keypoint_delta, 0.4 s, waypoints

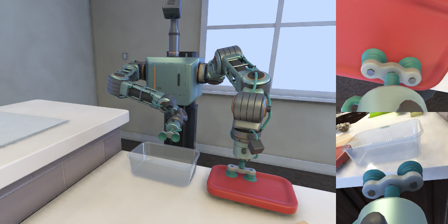R 7 283 689, -21 12 -97, -98 0 21, 40. L 197 305 481, -1 100 -1, -93 -1 36, 0. Camera 331, 0 26 97, 100 -1 0

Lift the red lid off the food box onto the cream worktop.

R500500500 L500503500499501500499501500
